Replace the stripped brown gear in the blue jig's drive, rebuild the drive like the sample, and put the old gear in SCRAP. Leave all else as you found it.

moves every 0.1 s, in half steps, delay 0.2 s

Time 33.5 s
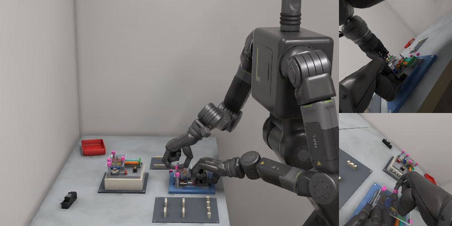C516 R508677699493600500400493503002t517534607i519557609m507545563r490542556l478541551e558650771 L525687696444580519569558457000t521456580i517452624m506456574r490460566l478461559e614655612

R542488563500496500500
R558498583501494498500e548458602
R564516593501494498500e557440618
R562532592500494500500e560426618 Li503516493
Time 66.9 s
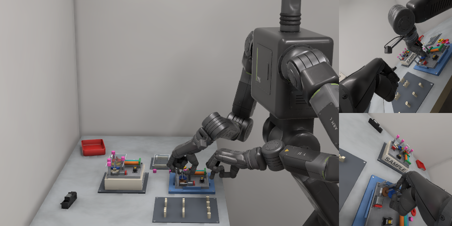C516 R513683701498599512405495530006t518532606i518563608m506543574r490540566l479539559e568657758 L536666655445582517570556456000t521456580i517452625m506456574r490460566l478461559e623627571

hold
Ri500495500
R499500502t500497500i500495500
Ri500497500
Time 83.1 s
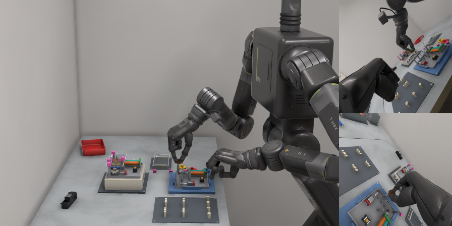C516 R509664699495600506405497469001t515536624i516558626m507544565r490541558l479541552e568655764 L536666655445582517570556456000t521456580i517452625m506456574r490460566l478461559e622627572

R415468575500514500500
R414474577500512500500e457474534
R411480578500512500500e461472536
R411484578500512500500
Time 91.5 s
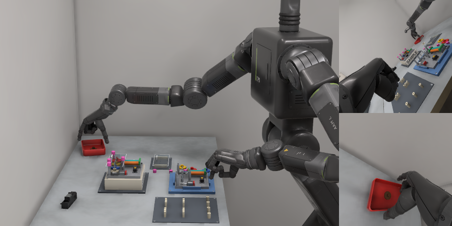C516 R425680790498600508402497520071t515488623i515605623m507544574r490540566l478539560e528628776 L536666655445582517570556456000t521456580i517452625m506456574r490460566l478461559e623627572

R539424460498492499500t500512496i500487493
R556426441499490502500t500510490i500489485
R566436431497490501500t501512484i501490487
R573450421498490499500t501510486i502490490e545524522
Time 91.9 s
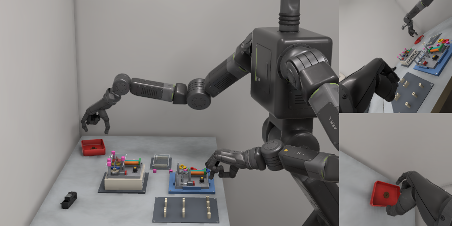C516 R430667785497600507401496516044t515505622i515585619m507544574r490540566l478539560e532630780 L535666655445582517570556456000t521456580i517452625m506456574r490460566l478461559e623627572

R575458418498490499500t501511491i502490496
R576468416498488499500t501511497i501490499
R578474417496490498500t501511499i501489500
R579480415496490498500t501509500i501495501
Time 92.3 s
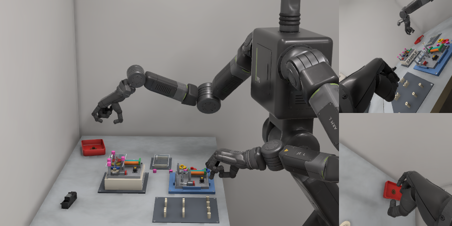C516 R445657769496600506400495509024t516519607i517572607m507544574r490540566l478539560e541635784 L536666655445582517570556456000t521456580i517452625m506456574r490460566l478461559e622627571

R580486413498490499500i501496500
R581490411498488499500t500504500i500498500
R578494412498490499500t499495499i500497499l501500499
R578498412498490499500t500498499i501495499m500500497r500501498l501500497
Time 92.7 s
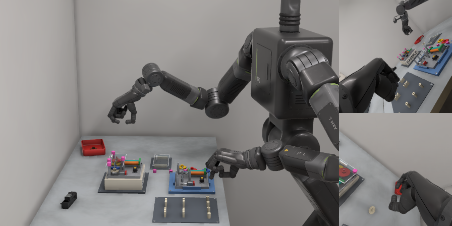C516 R461653752495600504400495502009t517529607i518564608m507544574r490540566l478539560e548640784 L536666655445582517570556456000t521456580i517452625m506456574r490460566l478461559e622627571

R578500412498490499500t500502500i500499500m499500500r500501500l501500500
R580504413498490499500t501503500r500500501l500500501
R580508413496490498500t500503500m500500502
R577514414496490498500t500502500
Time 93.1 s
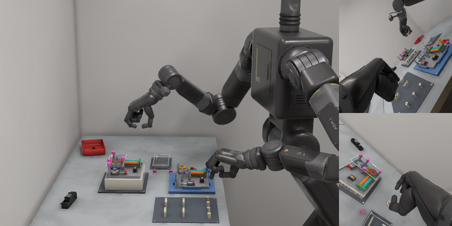C516 R477653735494600503400494495008t517529606i518560607m506544573r490540565l479539559e554645780 L536666655445582517570556456000t521456580i517452625m506456574r490460566l478461559e622627571

R577518414498488499500i500501500
R576524416498490499500
R575528418498490499500
R573538421498490499500
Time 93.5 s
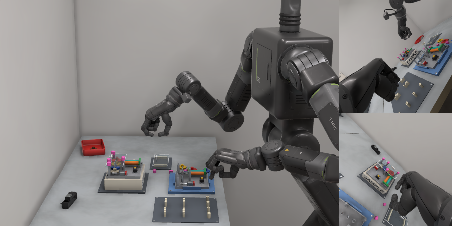C516 R492655718494600501401494488006t517532606i518562608m506544574r490540566l479539560e560650773 L536666655445582517570556456000t521456580i517452625m506456574r490460566l478461559e622627571

R570546424498490499500
R561558432498490499500
R550568445498490499500
R530564468499490502500e536500512
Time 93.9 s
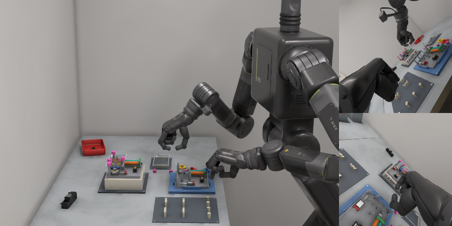C516 R507663702494600500402494481006t517532606i518562608m506544574r490540566l479539560e568655766 L536666655445582517570556456000t521456580i517452625m506456574r490460566l478461559e622627571

R515550485e522496518
R502528496498496499500e510496515
hold
R497500501
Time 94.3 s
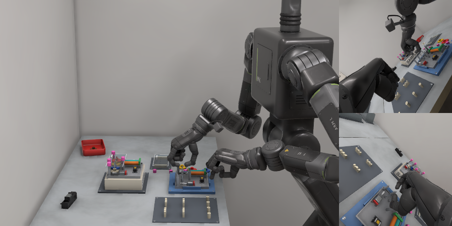C516 R513675696493600499403493476006t517532606i518562608m506544574r490540566l479539560e576656766 L536666655445582517570556456000t521456580i517452625m506456574r490460566l478461559e622627571

R499500502500500500500
hold
hold
hold
hold
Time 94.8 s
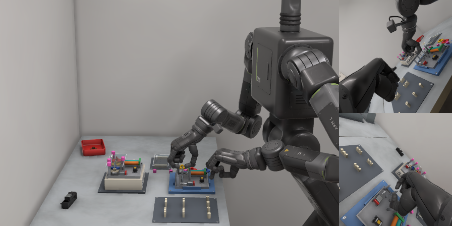C516 R513675696494600499403494476006t517532606i518562608m506544574r490540566l479539560e577656767 L536666655445582517570556456000t521456580i517452625m506456574r490460566l478461559e622627572

R496500503
hold
hold
R497500501
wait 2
R497510501
R497522501
R499526502
R500522500
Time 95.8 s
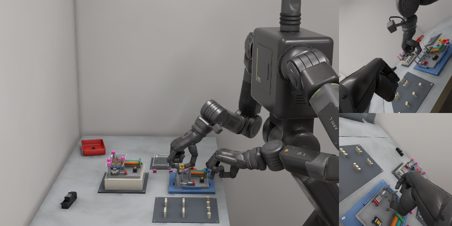C516 R513676696494600499403493476006t517532606i518562608m506544574r490540566l479539560e577656767 L536666655445582517570556456000t521456580i517452625m506456574r490460566l478461559e622627572

R497516501
R497514501t500502500i500497500
R497508501t500505500i500495500
R499504502
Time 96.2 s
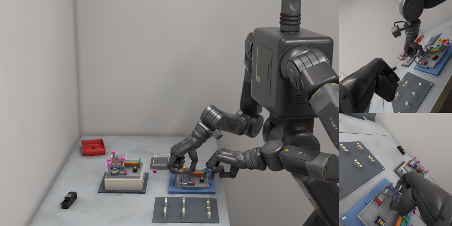C516 R513681696494600499403494476006t517532606i518562608m506544574r490540566l479539560e578656768 L536666655445582517570556456000t521456580i517452625m506456574r490460566l478461559e622627572

Ri500495500
Ri500495500
R497500501t500501500i500495500
Rt500502500i501495500
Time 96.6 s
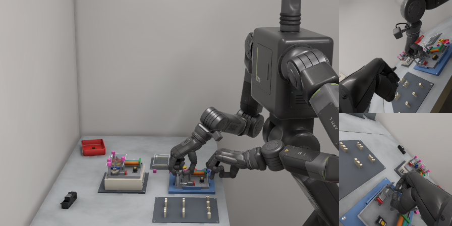C516 R513682696494600499403494476000t517536606i518557608m507544574r490540566l479539560e579656768 L536666655445582517570556456000t521456580i517452625m506456574r490460566l478461559e622627572

Rt500503500
Rt501502498i501496498
Rt502511493i502489492m500500498r500500498l500501498
Rt503518487i504483486m500500497r500500497l501500497
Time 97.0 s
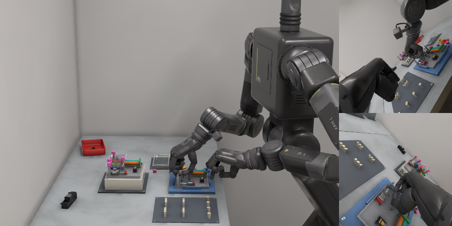C516 R513682696494600499403494476000t517538607i519552609m507544574r490540566l479539560e579656768 L536666655445582517570556456000t521456580i517452625m506456574r490460566l478461559e622627572

Rt503520486i504481485m500500497l501500497
Rt503521485i504480484m500500497r500500497l501500497
Rm500500497r500500497
Rm500500497l500500498
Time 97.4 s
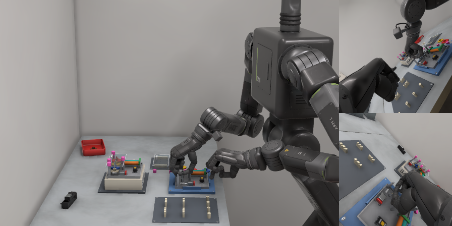C516 R513682696494600499403493476000t518539606i519552608m507544571r490540563l479539557e579656768 L536666655445582517570556456000t521456580i517452625m506456574r490460566l478461559e622627572

R498498499m500500497r500500497l500500498
hold
Rt503521485m500500497r500501497l500501498
R497500501
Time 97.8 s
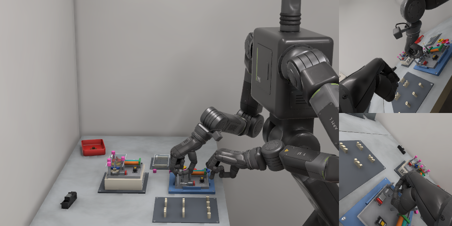C516 R513682696494600499403494476000t518539606i519552608m507544567r490540560l479539554e578656768 L536666655445582517570556456000t521456580i517452625m506456574r490460566l478461559e622627572

R497502501m500500497r500501498l500501498
R497506501
R497510501
R499512502500500500500i505480483m500501499r499501499l500501499
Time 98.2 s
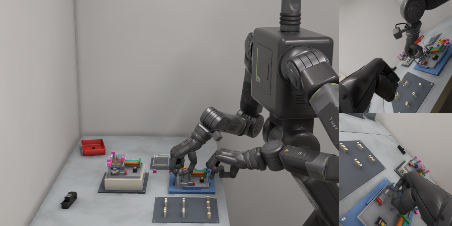C516 R512682695494600499403493476000t518539606i519552608m507544564r490541558l478541552e578656768 L536666655445582517570556456000t521456580i517452625m506456574r490460566l478461559e622627572

R498516504
R498520504
R500524504t504521486i505480484r500502499
R500524504
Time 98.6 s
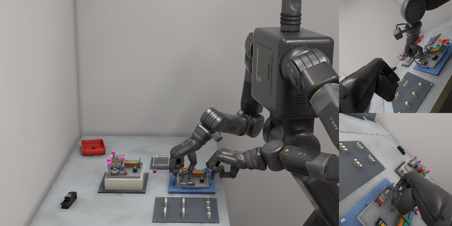C516 R512682695493600498403492476000t517539605i519552608m507545563r490541557l478542551e579656768 L536666655445582517570556456000t521456580i517452625m506456574r490460566l478461559e622627572

R497500501501500498500
R499500502
hold
hold
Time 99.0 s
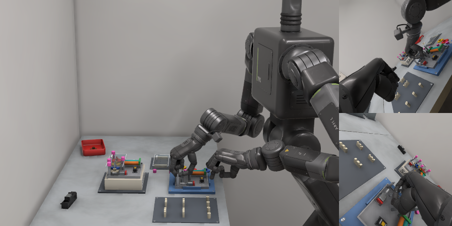C516 R512682695493600498403493476000t517539605i519551608m507545563r490543556l478542551e579656768 L536666655445582517570556456000t521456580i517452625m506456574r490460566l478461559e622627572

R498498499
hold
R498498499
R500498500
R500496500
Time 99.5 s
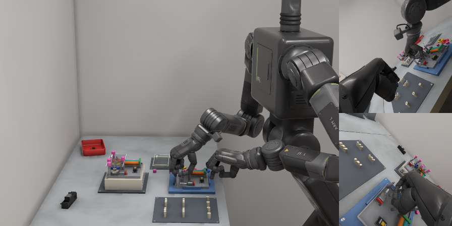C516 R512683696493600498403493476000t517539606i519551608m507545563r490543556l478542551e579656768 L536666655445582517570556456000t521456580i517452625m506456574r490460566l478461559e622627571

hold
R498494499
R498496499
Rt502515490i503485488
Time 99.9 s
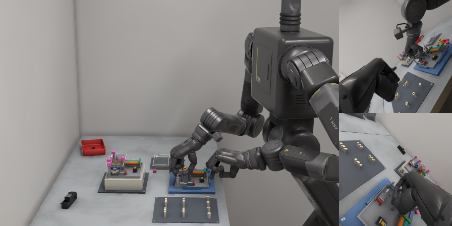C516 R512682696493600498403493476000t517539606i519552608m507545563r490543556l478542551e579656768 L536666655445582517570556456000t521456580i517452625m506456574r490460566l478461559e622627571

R497500501t501505497i501495497
Rt500499500i500501500
Rt500498500
Rt500498500i499502500
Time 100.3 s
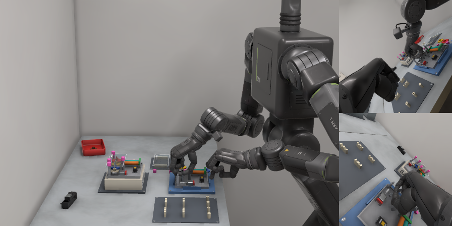C516 R512682695493600498403493476000t517539606i519551608m507545563r490543556l478542551e579656768 L536666655445582517570556456000t521456580i517452625m506456574r490460566l478461559e622627571

Rt500498500i499503500
Rt500494500i499508500m500500502r500499502l500499501
Rt500493500i499509499m500498504r500498504l500499504
Rt500495500m500498508r500497505l500499503
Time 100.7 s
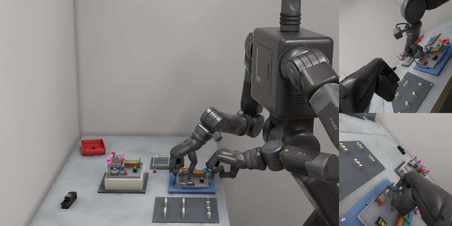C516 R512682695493600498403493476000t517536606i519554609m507545563r490543556l478542551e579656768 L536666655445582517570556456000t521456580i517452625m506456574r490460566l478461559e622627572

Rt501500500m500499507r500499506l501499505
Rm500500506
Rm499501504r500501504l500500503
Rr500500502l500500502
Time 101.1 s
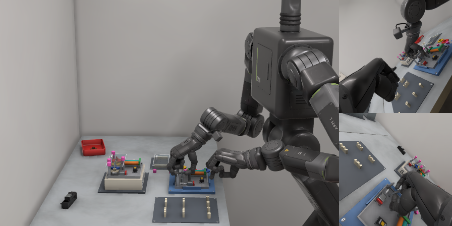C516 R512682695493600498403493476007t517530606i518562608m507543570r490540561l478540555e579656768 L536666655445582517570556456000t521456580i517452625m506456574r490460566l478461559e622627572

Ri500499500r500500502l500500502
hold
R499496502r500499501
R499488502l501499501
R497480501
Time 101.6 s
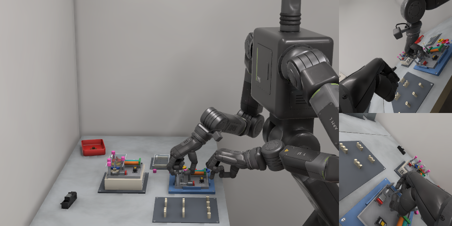C516 R512682695493600498403493476006t518532606i518563608m506544574r490541565l478540559e579656768 L536666655445582517570556456000t521456580i517452625m506456574r490460566l478461559e622627572

R498472499
R497472501
R497474501
R497484501
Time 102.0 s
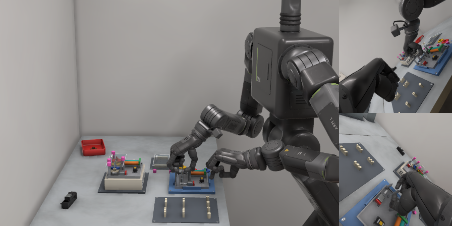C516 R512679695493600498403493476006t518532606i518562608m506544574r490540566l479539560e578656767 L536666655445582517570556456000t521456580i517452625m506456574r490460566l478461559e622627572

hold
hold
R494488506
R492476511
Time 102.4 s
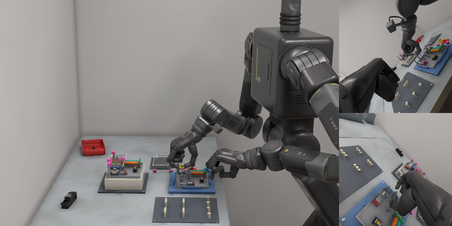C516 R512675695493600498403493476006t518532606i518562608m506544574r490540566l479539560e577656766 L536666655445582517570556456000t521456580i517452625m506456574r490460566l478461559e622627572

R493478510
hold
hold
R497500501
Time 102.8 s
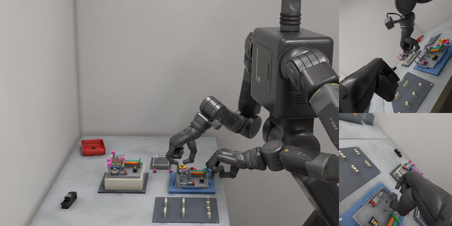C516 R512672697493600498403493476006t518532606i518562608m506544574r490540566l479539560e576656767 L536666655445582517570556456000t521456580i517452625m506456574r490460566l478461559e622627572

hold
Rt500499501i500501502
Rt500493509i498509511
Rt501480517i497526517
Rt500464516i497535513
Rt498465509i500530505
Rt498476501
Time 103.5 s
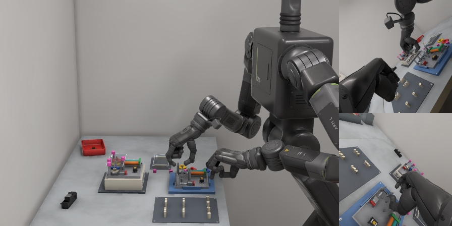C516 R511672697493600498403493476019t518524615i516573620m506544574r490540566l479539560e576656767 L536666655445582517570556456000t521456580i517452625m506456574r490460566l478461559e622627572

Rt498489498i501507498
hold
hold
R497488501t499507501i499496500
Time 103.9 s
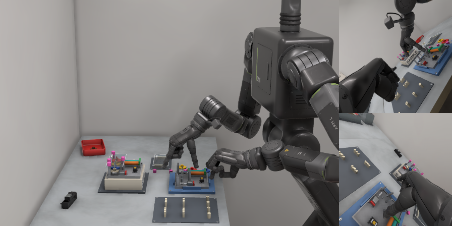C516 R511672697493600498403493476069t516489624i516604624m506544574r490540566l479539560e576656767 L536666655445582517570556456000t521456580i517452625m506456574r490460566l478461559e622627572

R495476504501502498500t499512501i499491500
R490462511t499512501i499490500
R483454520501504498500t500512500i500494499
R472448535500504500500t500512500i501493499
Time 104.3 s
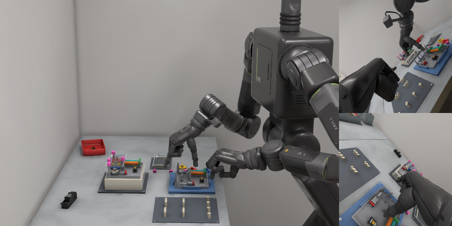C516 R511670697493600498403493476061t515494624i515597626m506544574r490540566l479539560e575656766 L536666655445582517570556456000t521456580i517452625m506456574r490460566l478461559e622627572

R464450547501506498500t500513500i500490500
R459460555t500512500i500488500e464484526
R455470560501504498500t500511500i500488500e468482535
R453478563502504501500t500510500i500488500
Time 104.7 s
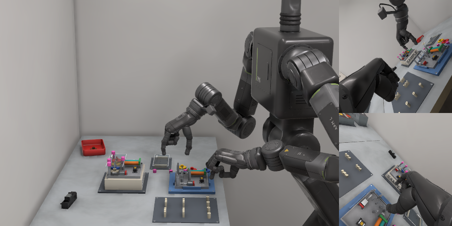C516 R507660703494600499402494479040t515509624i515585625m506544574r490540566l479539560e569655766 L536666655445582517570556456000t521456580i517452625m506456574r490460566l478461559e622627572

R452484565502506501500t500509500i500488500
R450490564t500509500i500488500
R450494564501504498500t500509500i500494500
R450500564501504498500t500503500i500495500
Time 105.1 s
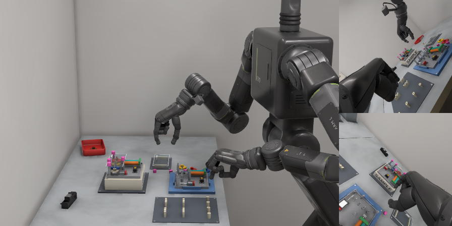C516 R498656715494600500402494482021t515522624i515571626m506544574r490540566l479539560e564651773 L536666655445582517570556456000t521456580i517452625m506456574r490460566l478461559e623627572

R450504564501506498500t500504500
R450512564t500503499i500494499
R451516562500504500500t501515496i502485495m500500498r500501498l500501498
R454522562500504500500t500501499i500498499m501500500r500501500l500501500
